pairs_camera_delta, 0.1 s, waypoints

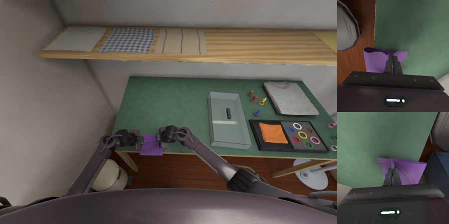R -55 176 838, -32 33 89, 4 94 -33, 3. L -158 184 833, 26 29 92, -13 -94 33, 3. Base. Head 0 54. Camera 822, 0 -58 -82

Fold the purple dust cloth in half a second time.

R: position x=+2 y=-3 z=+9 rotation rx=-3.0 ry=+0.4 rz=-0.3 grip=+3 | L: position x=+0 y=-3 z=+9 rotation rx=-3.4 ry=+0.4 rz=+0.4 grip=+2 | base forward=+0 left=+0 turn_left=+0.0 | head pan=+0.2 tilt=+0.0
